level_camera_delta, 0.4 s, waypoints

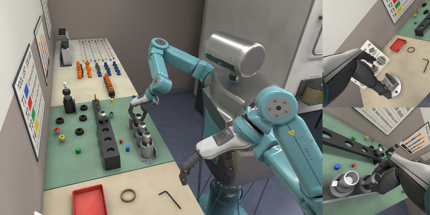R -86 641 944, -1 100 2, -95 -2 30, 24, tips 15 27 124, 24 65 124, 7 67 125. L 127 423 394, 0 100 0, 99 0 17, 96, tips 15 12 123, 21 -106 124, 4 -106 125. Base. Camera 1604, 2 52 85, 100 -4 0

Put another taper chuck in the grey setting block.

R501500500500500500502t500499500i500502500m500502500 L500500500500500500500 B500500500
